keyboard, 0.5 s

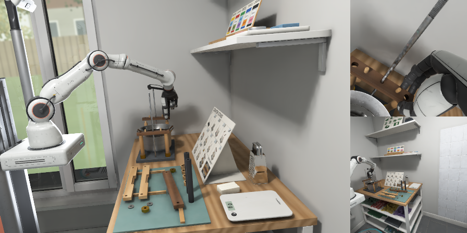R -85 361 1686, -4 100 0, -1 0 100, 24, tips 22 41 177, 34 85 178, 9 86 178, -14 61 80, -31 59 72. Base. Camera 554, -2 21 98, 100 8 0

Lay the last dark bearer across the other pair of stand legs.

> f7 l1 x15
